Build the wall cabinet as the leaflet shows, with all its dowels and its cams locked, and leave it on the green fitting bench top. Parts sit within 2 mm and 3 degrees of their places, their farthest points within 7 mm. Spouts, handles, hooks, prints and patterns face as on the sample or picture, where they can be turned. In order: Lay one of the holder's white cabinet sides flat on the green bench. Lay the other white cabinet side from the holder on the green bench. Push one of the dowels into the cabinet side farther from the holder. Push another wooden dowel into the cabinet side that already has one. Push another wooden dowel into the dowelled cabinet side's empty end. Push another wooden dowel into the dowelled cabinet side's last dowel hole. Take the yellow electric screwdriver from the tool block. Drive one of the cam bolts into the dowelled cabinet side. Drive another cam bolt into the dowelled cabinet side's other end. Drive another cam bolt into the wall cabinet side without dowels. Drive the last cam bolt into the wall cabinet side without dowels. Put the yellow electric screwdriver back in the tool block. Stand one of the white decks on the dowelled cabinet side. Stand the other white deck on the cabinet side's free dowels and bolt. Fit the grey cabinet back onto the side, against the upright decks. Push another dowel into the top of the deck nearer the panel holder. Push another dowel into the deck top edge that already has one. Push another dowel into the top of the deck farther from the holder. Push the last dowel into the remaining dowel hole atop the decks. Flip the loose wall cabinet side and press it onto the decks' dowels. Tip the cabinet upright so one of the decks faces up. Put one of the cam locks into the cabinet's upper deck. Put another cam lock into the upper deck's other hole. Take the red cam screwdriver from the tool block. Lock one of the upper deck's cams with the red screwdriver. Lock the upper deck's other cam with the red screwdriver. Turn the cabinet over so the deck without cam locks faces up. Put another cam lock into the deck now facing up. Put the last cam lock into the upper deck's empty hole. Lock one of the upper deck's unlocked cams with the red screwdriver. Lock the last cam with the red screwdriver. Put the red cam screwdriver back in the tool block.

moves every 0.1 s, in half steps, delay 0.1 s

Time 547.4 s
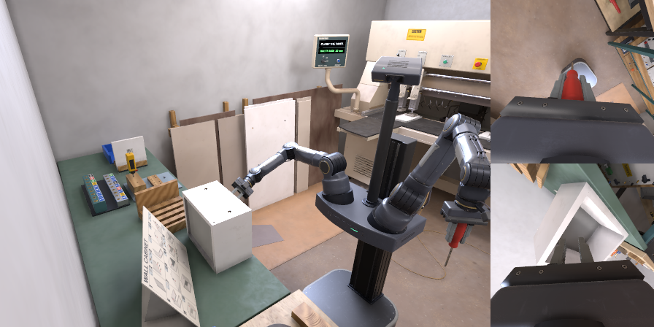C525 R482703570446520418570565470024e571675669 L666655433500600500402500519027e697586504

R520520521539464528500
R517522523540462527500e490470495
R513522525539462525500
R509522530538462526500
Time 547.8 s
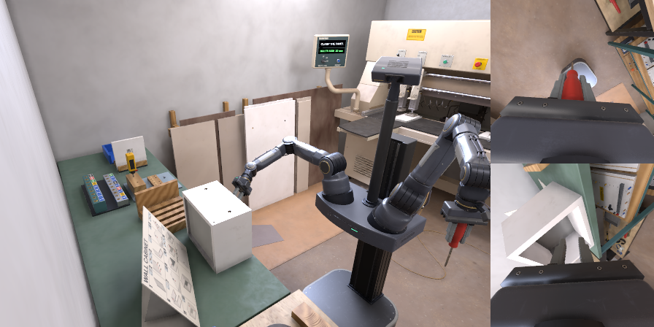C525 R486708575464537414557582512024e569666669 L666655433500600500402500519027e697586504

R507524533539460528500
R504524537539460528500
R499522540538460526500
R496520543538460523500
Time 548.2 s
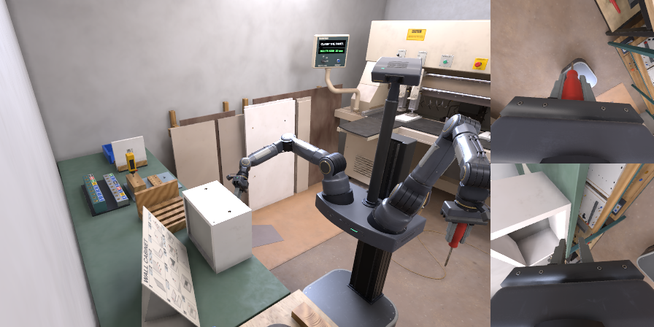C525 R487713582480556420531582549024e566661666 L666655433500600500402500519027e697587504

R491518546538458523500
R487514548537458522500
R485512552537458522500
R481508557539456521500e474482474
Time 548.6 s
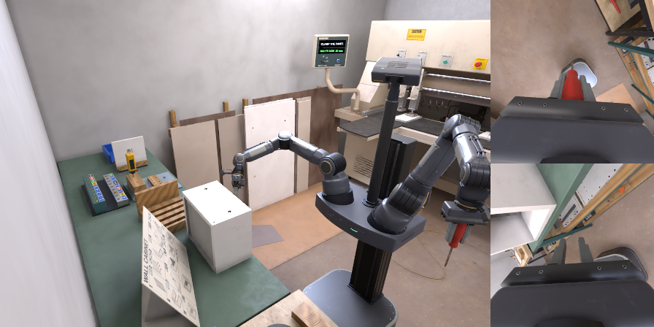C525 R485718592491574433498567574024e560656661 L666655433500600500402500519027e697587504

R479504558539456518500e472482470
R478500559539456518500e474478469
R479496560540456515500e478476469
R482488566542456514500e478472469
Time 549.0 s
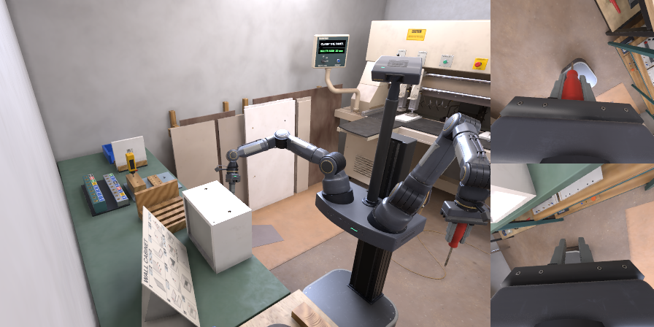C525 R481719605498589455463541583024e555652655 L666655433500600500402500519027e697586503

R486486565542458511500e485468472
R493484564540460508500e491470478
R498482558536464506500e494472483
R504486545528474504500e502478492
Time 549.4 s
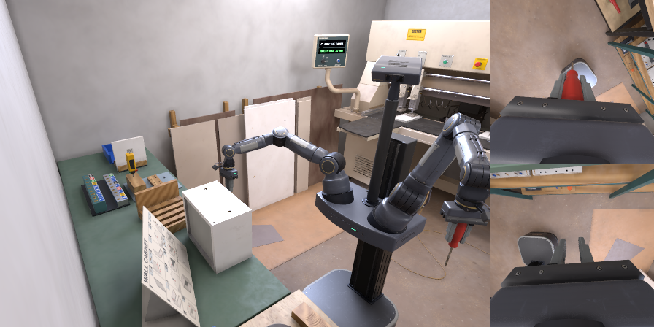C525 R477717619501599485435512575024e551646649 L666655432500600500402500519027e697586503

R506490532520482502500
R505494516510490501500
hold
hold
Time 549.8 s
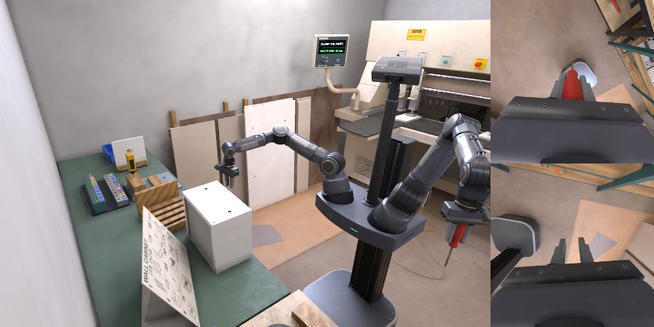C525 R477715626500600500424500565024e551642648 L666655432500600500402500519027e697586504

hold
B501498500
B506494500
B512488500
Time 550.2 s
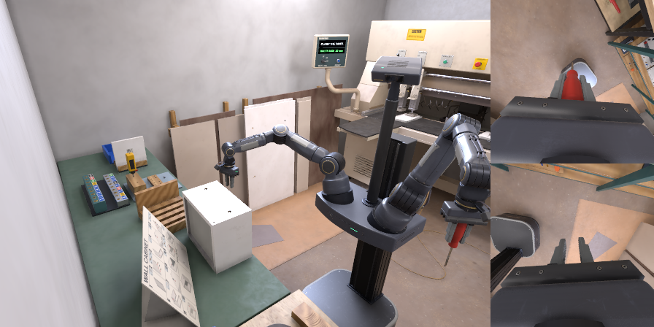C525 R477714626500600500424500565024e551642648 L665655433500600500402500519027e697586504

B519480500
B525474500
B530468500
B534464500
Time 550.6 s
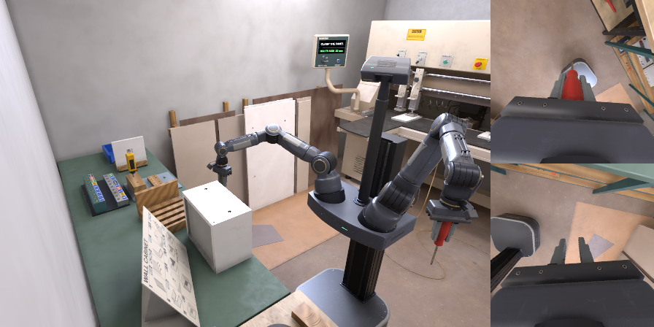C525 R465715629500600500424500565024e540642650 L653655435500600500402500519027e686586506

B540458500
B543455500
B545452500
B546451500
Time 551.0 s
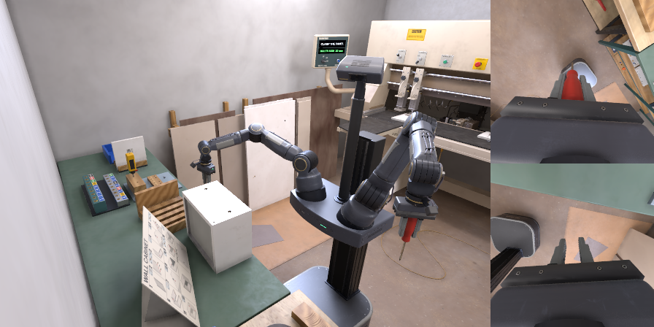C525 R440715634500600500424500565024e517642656 L628655441500600500402500519027e663586511

B548451500
B548451501
B547451501
B545452500
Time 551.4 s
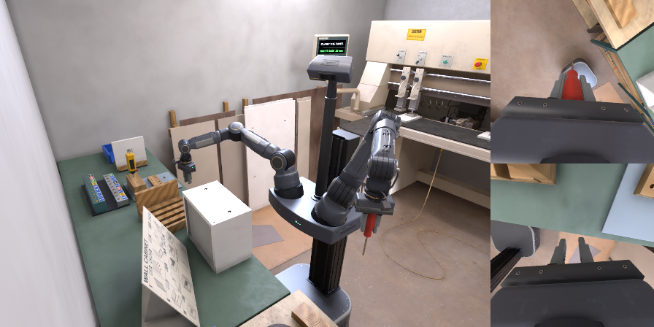C525 R414715639500600500424500565024e488642662 L602655446500600500402500519027e634586517

B542455500
B539459500
B536463500
R502498499 B530469500
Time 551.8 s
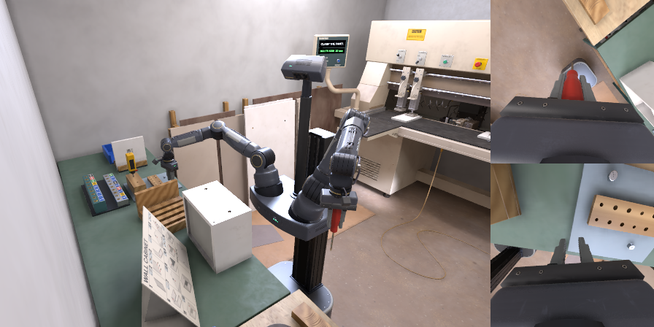C525 R385715646500600500424500565024e461642668 L573655453500600500402500519027e607586523

B525473500
B519480500
B513487500
B507493500
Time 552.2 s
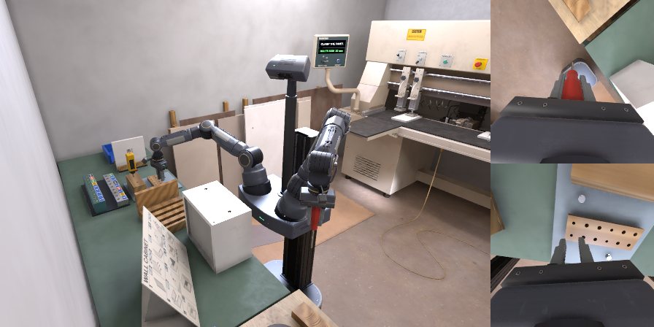C525 R370715649500600500424500565024e445642671 L559655456500600500402500519027e591586527

R504496500501500502500
R503498501
hold
hold
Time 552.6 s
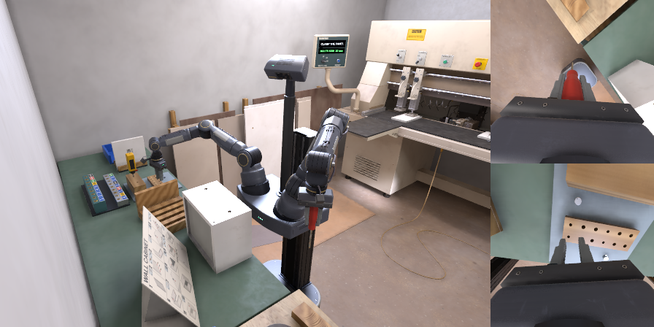C525 R369714649500600500424500565024e443642672 L558655456500600500402500519027e589586527

R499500498
R490498492
R478498483
R461498472
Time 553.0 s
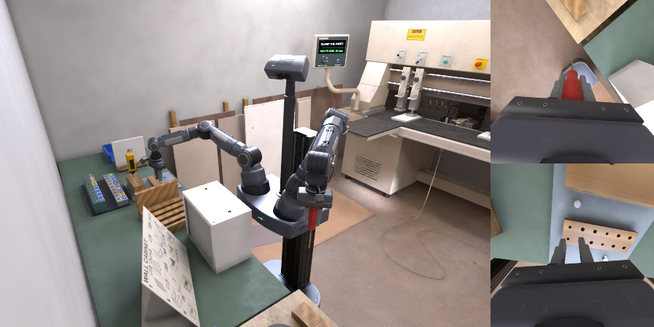C525 R367715648500600500424500565024e442642671 L557655456500600500402500519027e589586527

R449500464
R450508465500500500500
R459514472
R475520483
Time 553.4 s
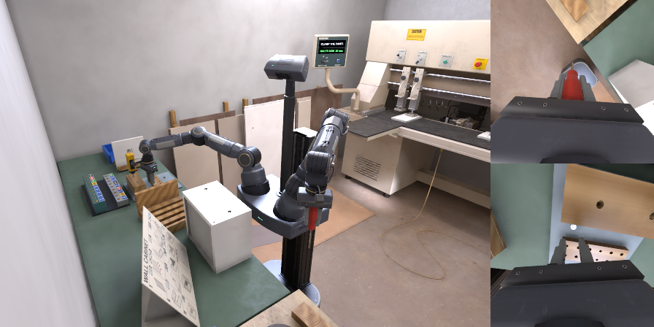C525 R357716641500600500424500565024e434648660 L557655456500600500402500519027e589586527

R490522492
R499514498
hold
hold
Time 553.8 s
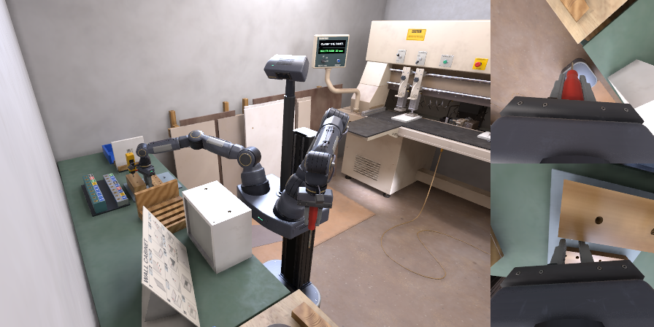C525 R354720639500600500424500565024e430652655 L557655456500600500402500519027e589586527

hold
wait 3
R503516501
R501530502
R501536502
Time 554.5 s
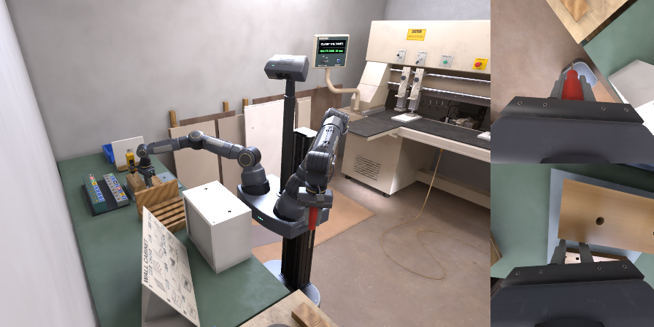C525 R354722639500600500424500565024e430652655 L557655456500600500402500519027e589586527

R501528502500500500476e499524503
R503518501
R503506501
hold
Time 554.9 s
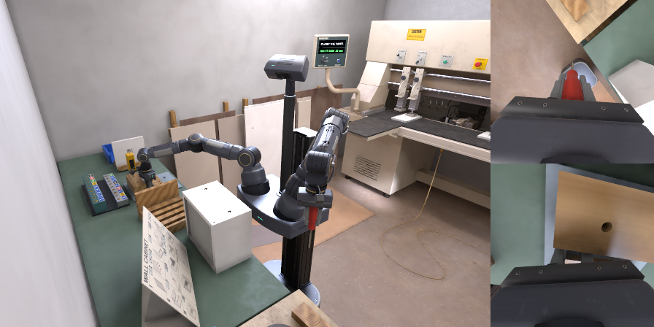C525 R354728639500600500424500565023e430657656 L557655456500600500402500519027e589586527

hold
hold
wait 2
R503480501
R504458500
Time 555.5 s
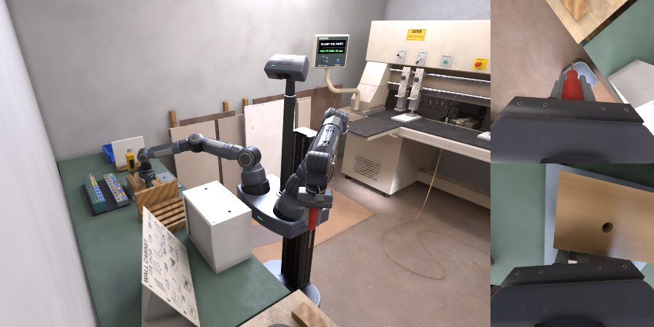C525 R354728639500600500424500565013e430657656 L557655456500600500402500519027e589586527

R512440493498506501500
R524432482498516501500
R539432471500526500500
R551440461499534498500
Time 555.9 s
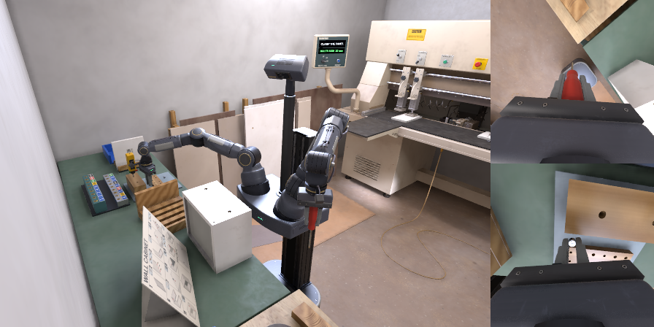C525 R357715637499600500430500571013e432649658 L557655456500600500402500519027e589586527

R558446457499538498500e529448520
R562444452499540498500e528448515
R561446450500538500500e528444506
R564444444500540500500e529442501
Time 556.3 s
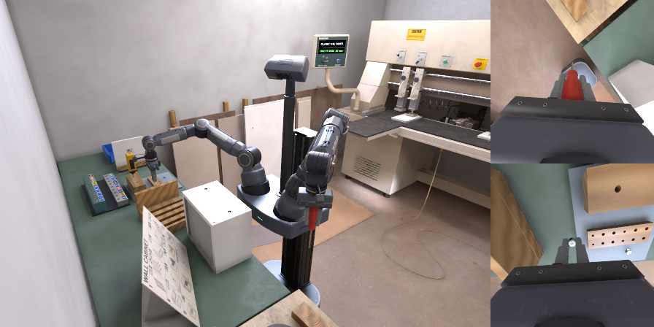C525 R369703627500600500452500588013e438637662 L557655456500600500402500519027e589586527

R564446444499538498500e528446496
R566446443499538498500e526448493
R568446439499540498500e528448487
R570448438499540498500e527448483
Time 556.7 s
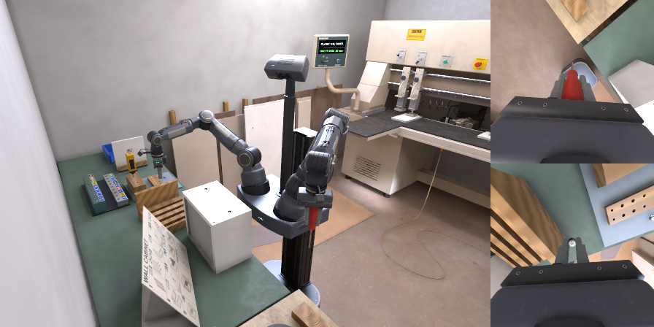C525 R383692615500600500480500598013e445624661 L557655456500600500402500519027e589586527

R567450437499538498500e526452481
R569450433500538500500e526452477 L503498501
R570452435500538500500e526456474
R568454436499538498500e525460475
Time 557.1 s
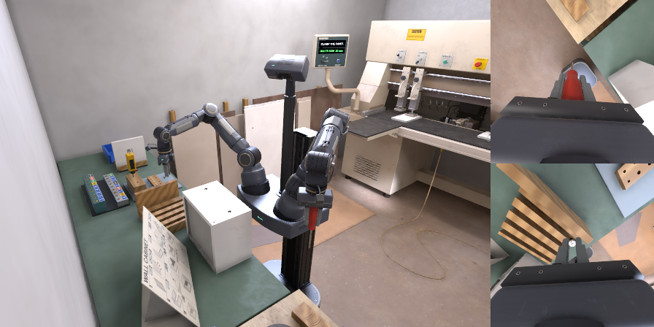C525 R398681600500600500508500600013e451613657 L557655456500600500402500519027e589586527

R570456435499540498500e522464472
R570458435500540500500e521466470
R568460436500538500500e517472471
R567462434499538498500e514476470
